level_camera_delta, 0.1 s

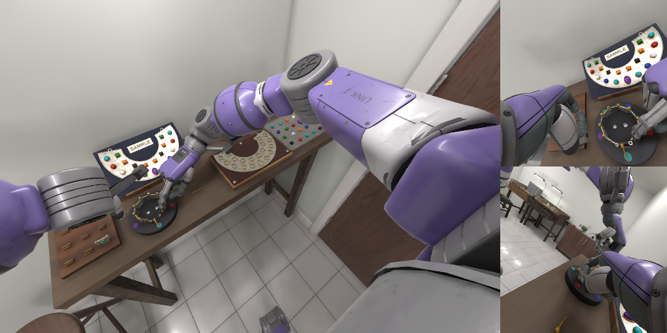R -207 478 277, -25 92 -30, -61 -39 -70, 0, tips 32 78 94, 27 102 124, 5 40 64, -10 38 59. L -308 426 194, 1 100 -1, 85 -2 -53, 0, tips 17 -40 105, 20 -50 106, 7 -44 65, -10 -42 58. Base. Head -34 52. Camera 509, 0 79 62, 100 0 0

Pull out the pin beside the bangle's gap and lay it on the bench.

R500485501501500500500t500500500i499497501m500500500r500499500 L469496475498518497500t502494496i502506496m500500497r500500498
